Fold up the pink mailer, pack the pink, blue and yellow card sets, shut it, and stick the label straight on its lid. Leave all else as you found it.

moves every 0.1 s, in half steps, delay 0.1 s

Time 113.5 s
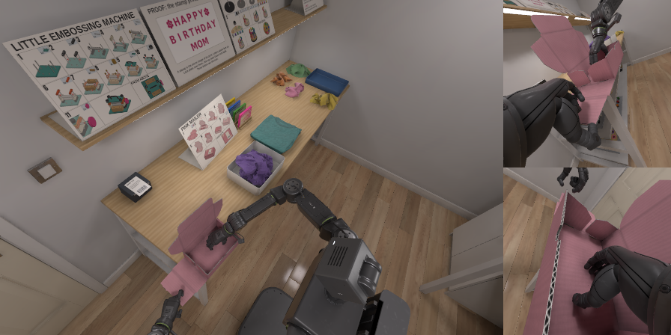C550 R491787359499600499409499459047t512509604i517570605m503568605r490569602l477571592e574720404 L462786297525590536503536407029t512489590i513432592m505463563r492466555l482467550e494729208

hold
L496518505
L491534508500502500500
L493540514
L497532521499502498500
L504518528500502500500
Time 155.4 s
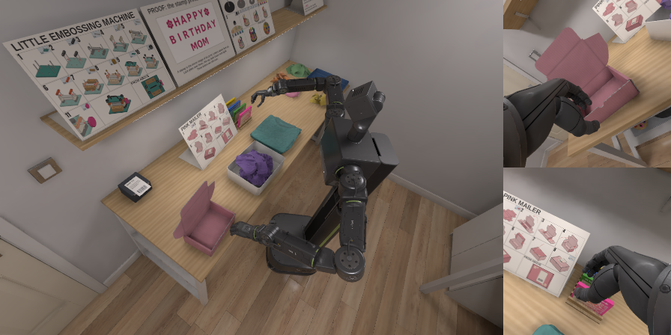C550 R529725573468592478414481547030t513518604i517561606m503561606r490561602l477563592e638677569 L516753364481598509587521455030t512482604i518439605m503439605r489439602l477437592e604687314

R455544585495506491500
R432556573493504488500
R427576555493502483500
R437588539492502481500
R458590523493502483500
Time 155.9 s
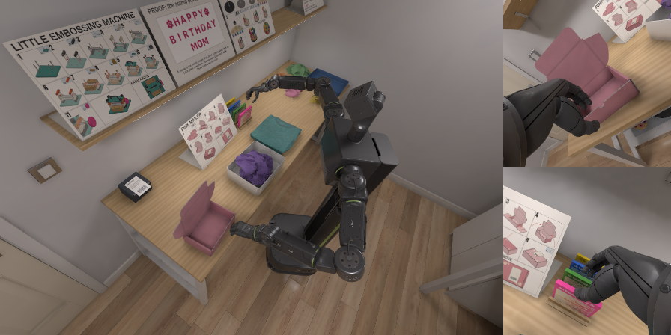C550 R520735592474593474415491551030t513518604i517561606m503561606r490561602l477563592e622683570 L516753364481598509587521455030t512482604i518439605m503439605r489439602l477437592e603687314

R477578512494502489500
R493552504
R499526498501500497500
hold
hold
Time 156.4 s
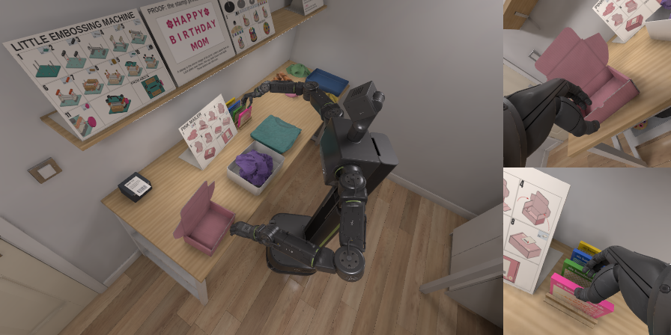C550 R514749595481594470415500552030t513518604i517561606m503561606r490561602l477563592e609690567 L516753364481598509587521455030t512482604i518439605m503439605r489439602l477437592e604687313

hold
hold
R502498499
R503514505
R503544514498502501500e479516491
